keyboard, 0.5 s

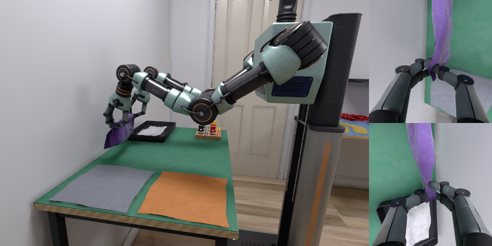R -261 223 1011, -42 91 -6, -90 -40 16, 0, tips 0 -6 142, 12 6 144, -12 7 144. L -296 221 824, -37 90 20, 90 41 -15, 0, tips 0 11 142, 12 -2 145, -12 -3 144. Base. Camera 386, 0 24 97, 100 -2 0

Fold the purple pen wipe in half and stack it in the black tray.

R> s1 L> s1 B -9 -43 0.0
